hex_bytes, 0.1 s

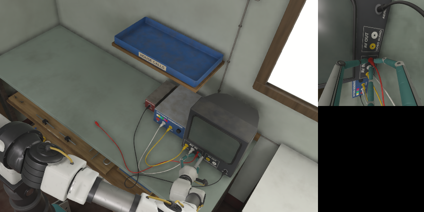R 283 1236 791, 37 39 84, -55 82 -14, 22, tips 0 -18 200, 15 9 199, -15 8 200. Base. Camera 1283, 6 74 67, 100 -8 0

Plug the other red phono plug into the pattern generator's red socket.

7C27B178F800800800DF5800800800800800800800800800800800800
